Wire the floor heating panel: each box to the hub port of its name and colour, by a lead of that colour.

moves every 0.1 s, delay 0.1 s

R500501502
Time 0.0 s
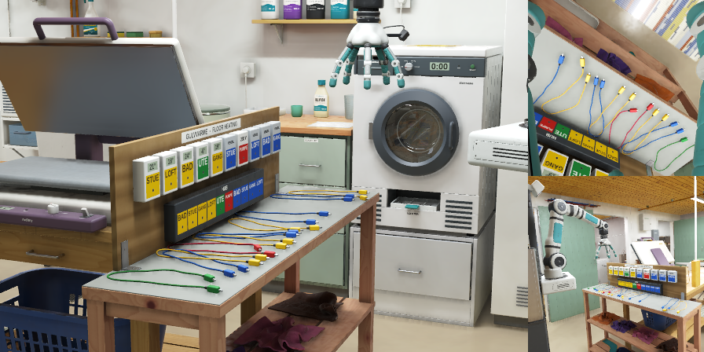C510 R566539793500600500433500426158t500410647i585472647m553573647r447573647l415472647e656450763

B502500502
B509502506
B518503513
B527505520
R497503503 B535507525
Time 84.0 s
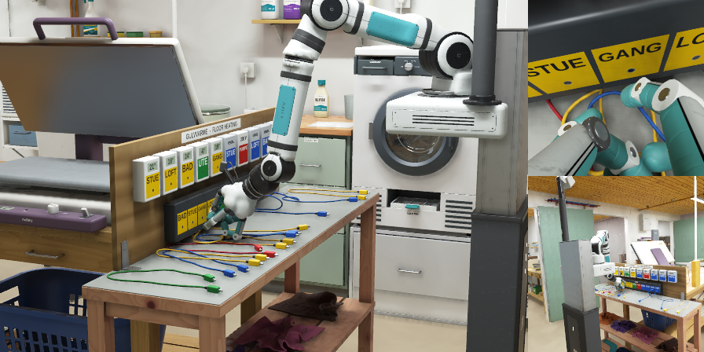C510 R466630789431563535571568517039t500528601i518496647m516522608r484522608l480494647e538494775

Ri493501500l508502500
Ri492502500l511503497
Ri492502499l512504496
Ri493502499l513504493
Rl513504493
Rl509503495
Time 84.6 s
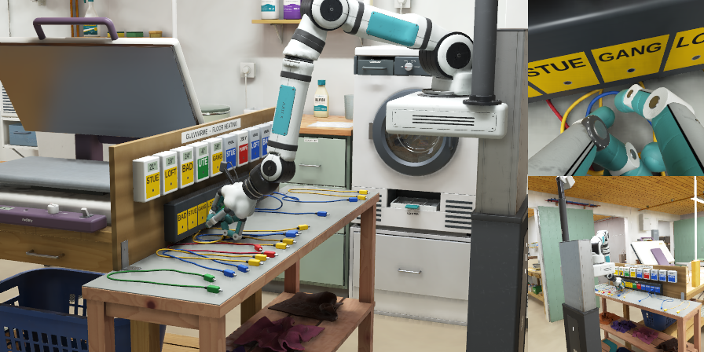C510 R466630789431563535571568517039t500528600i510497647m516522608r484522608l493498643e538494775

hold
hold
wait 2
R504494500498506500500
R507488499496513499500
R510484498495516499500
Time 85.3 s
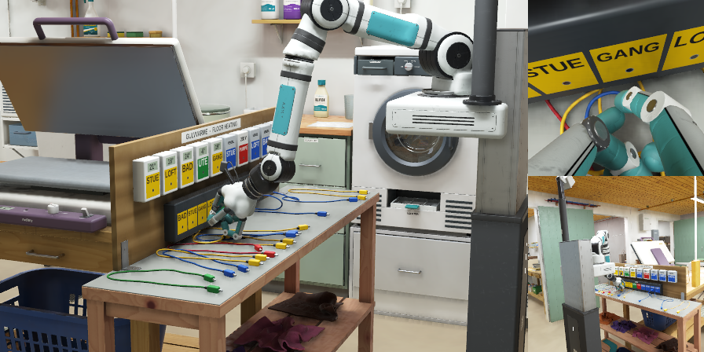C510 R466630789432564537572568514039t500528600i511497648m516522608r484522608l499500640e539493775

R514485499494517498500
R517486501494518498500
R519488502494518499500
R520491503495515499500
R518493504496512499500
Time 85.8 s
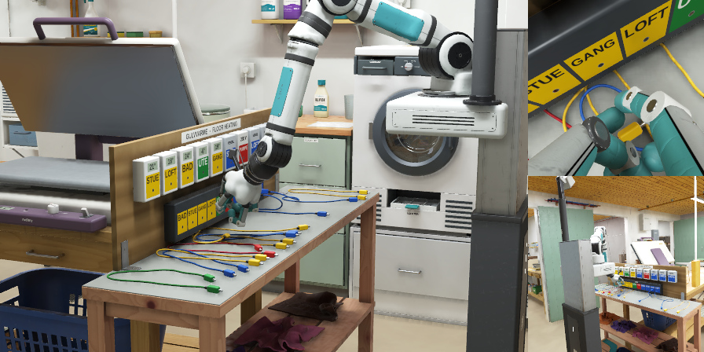C510 R474622789447570549573566484039t500528601i511497648m516522608r484522608l499500640e543484771

R511496503497507500500
R505500501499503500500
hold
hold
Ri508497501l489496507
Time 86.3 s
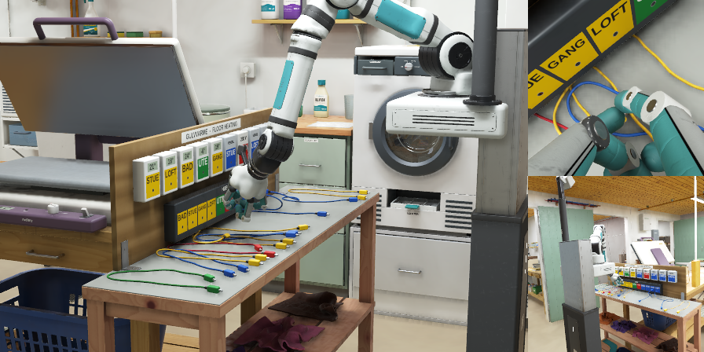C510 R479620790454572551571565473039t500528600i511497648m516522608r484522608l499500640e545482771

Rl490496504
Ri508497501l490496503
Ri506498500l491497502
R501500501i503499499l490497503
Ri501499498
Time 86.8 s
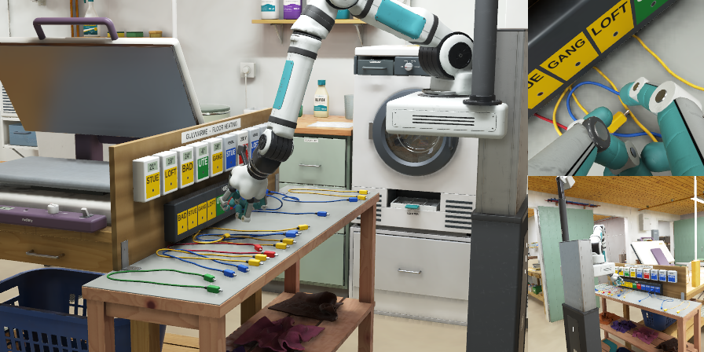C510 R479620790454572551571565473039t500528600i519494649m516522608r484522608l488496644e545482771

hold
hold
hold
R508495498500501500500
R516489494499503500500
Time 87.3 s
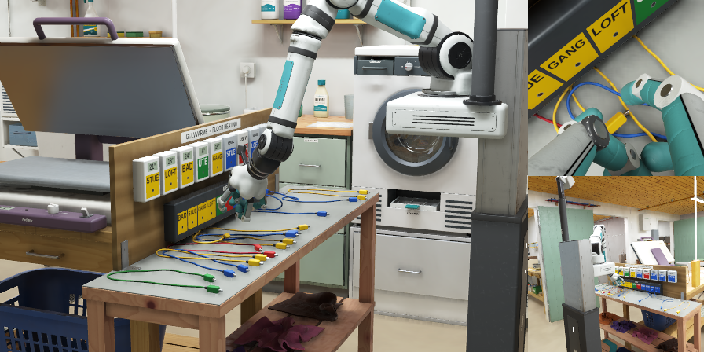C510 R479620790454572552571565473039t500528600i520494647m516522608r484522608l481494647e545482771

R522485490498508500500
R525484489497513500500
R526486488496517499500
R526488488495518499500
R524491489495518500500
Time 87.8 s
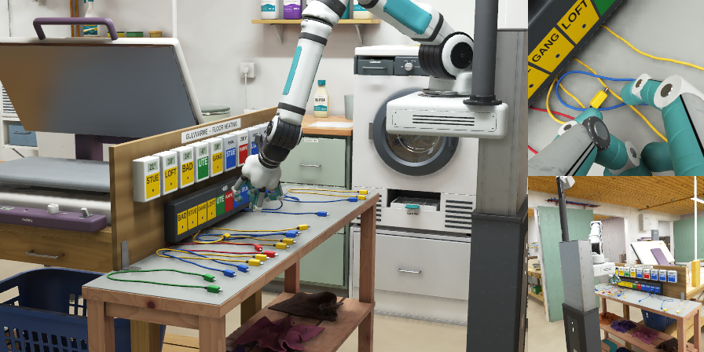C510 R491612784465575556564563455039t500528600i520493647m516522608r484522608l481494647e551474767

R521494490495518500500
R516497490495518500500
R512499492495518500500
R507502495495518501500
R502504496495518501500
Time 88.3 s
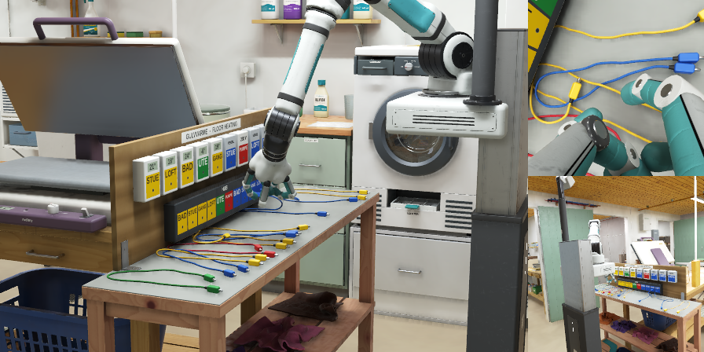C510 R500610779484580557544558432039t500528601i520493647m516522608r484522608l481494647e555471765

R497506498496517501500
R492508500496517502500
R487510501496518502500
R483511503495518502500
R479514505495517503500
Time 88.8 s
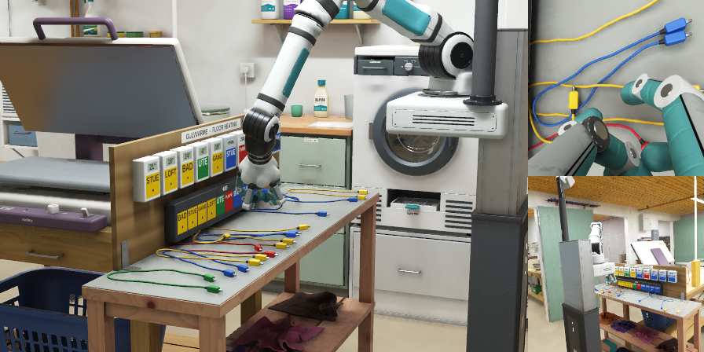C510 R496614778500584554517553417039t500528600i520493647m516522608r484522608l481494647e550476767

R477515507496517504500
R475517507497517504500
R474519508497517503500
R477519508497516503500
R481518507497514504500
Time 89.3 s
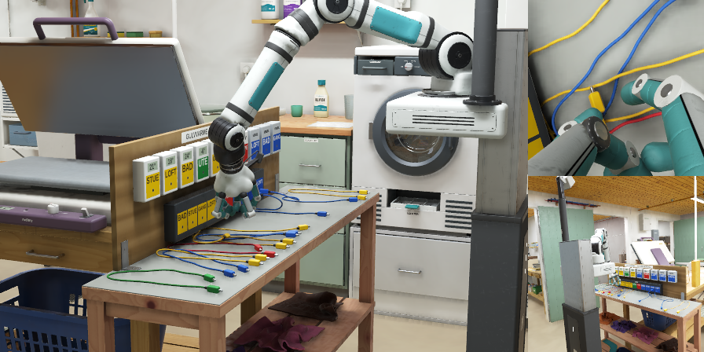C510 R483623781511588546487548413039t500528601i520493647m516522608r484522608l481494647e541490772

R486516506498511504500
R490513504498509503500
R495507502499505502500
hold
hold
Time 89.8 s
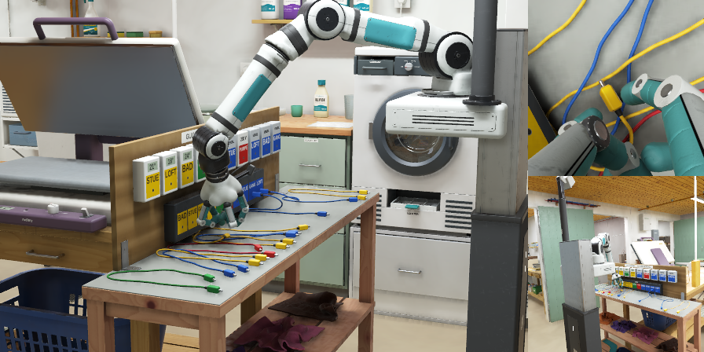C510 R477629783514590542471544415039t500528600i520493647m516522608r484522608l481494647e536500775

hold
R497506503498499500500
R494512505497498500500
R495516504498498501500
R498516502498498501500
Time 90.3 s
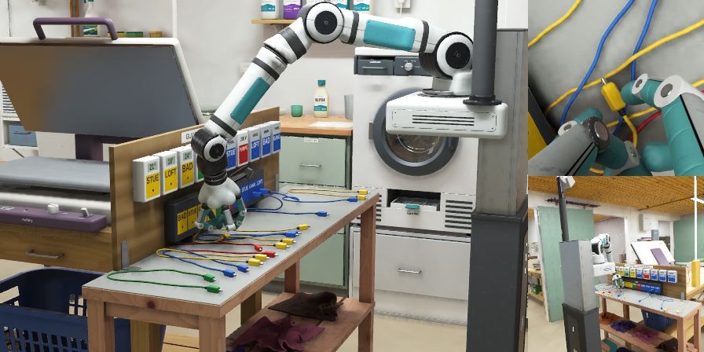C510 R475633784513591540472542413039t500528601i520493647m516522608r484522608l481494647e535502776

R500514501
R501511501
R501506501
hold
R501500500
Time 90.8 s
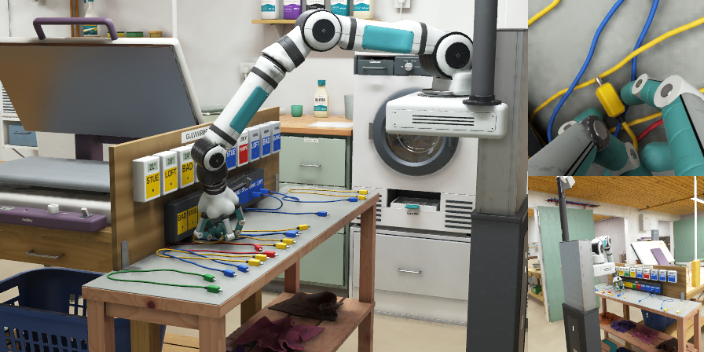C510 R474638784512591539473541413039t500528600i519493647m516522608r484522608l481494647e534507777

hold
hold
hold
Ri490503498l511504497
Ri484505491l516505491
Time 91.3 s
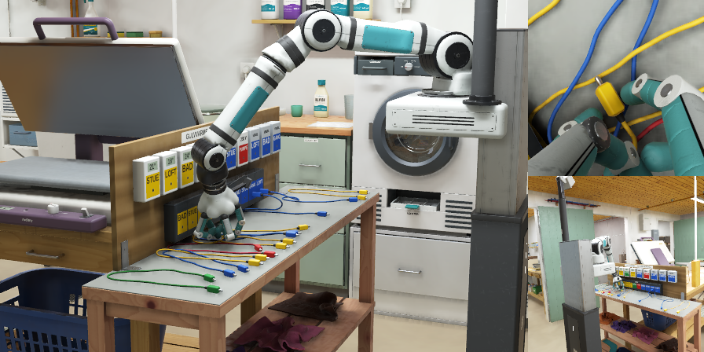C510 R474638784512591539473541413039t500528600i519493647m516522608r484522608l481494647e534507777

Ri484506490l516505490
Ri484506490l516505489
Ri484504489l516502489
Ri484502489
hold
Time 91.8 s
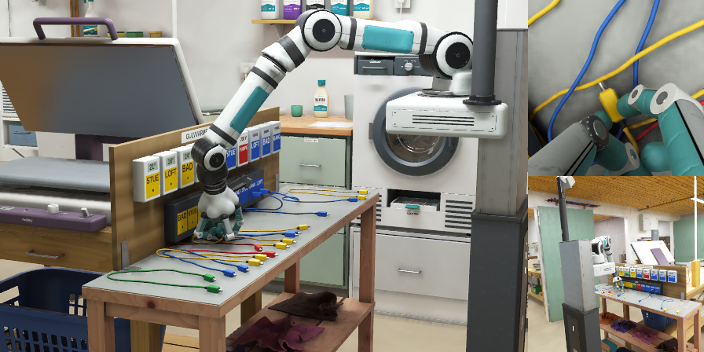C510 R474638784512591539473541413039t500528600i512499643m516522608r484522608l488499643e534507777

Ri485501490
hold
hold
R501495501501494500500
R502490501502487500500
R502485500502483500500
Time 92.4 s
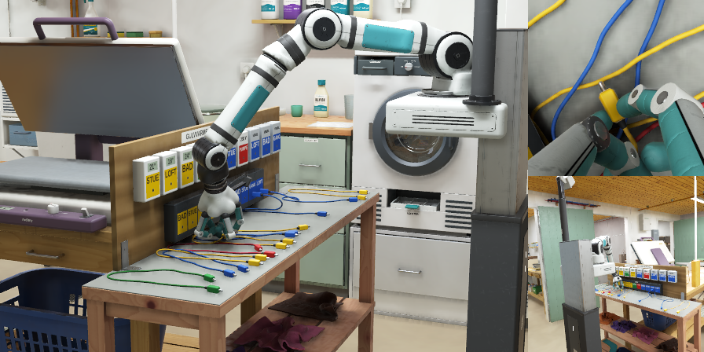C510 R474637784510591540479541411039t500528600i512499643m516522608r484522608l488499643e535506777

R503482500502482500500
R503480501503481500500
R503481501503481500500
R503485502503481500500
R504488503502481500500
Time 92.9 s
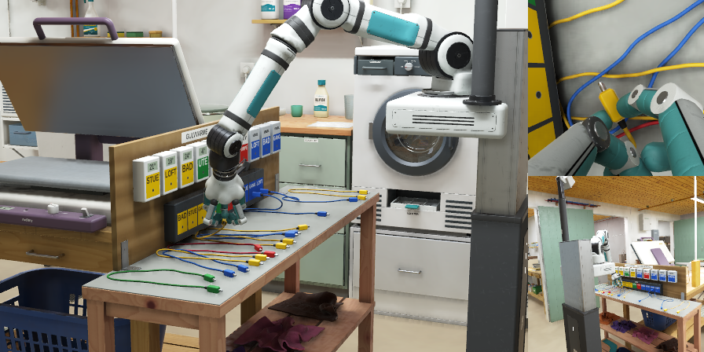C510 R475627784495589545509545411039t500528601i512499643m516522608r484522608l488499643e539493774

R505493504502481501500
R504497504503481501500
R505500504503481501500
R505501504502481501500
R505501505502481502500
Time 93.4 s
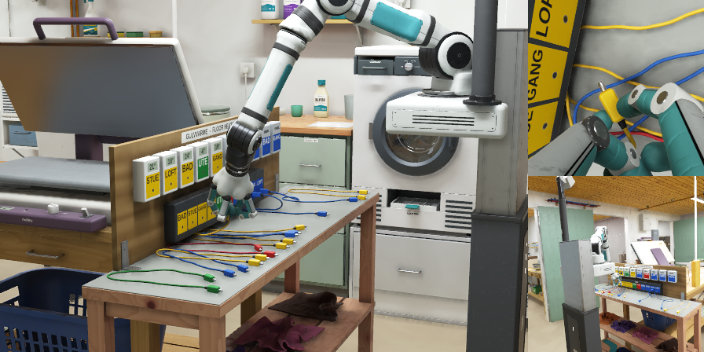C510 R476625786478587544539550422039t500528600i512499643m516522608r484522608l488499643e542485774

R504502506502481502500
R502503506502481502500
R500504507502482502500
R497504507502481502500
R495504507502481502500
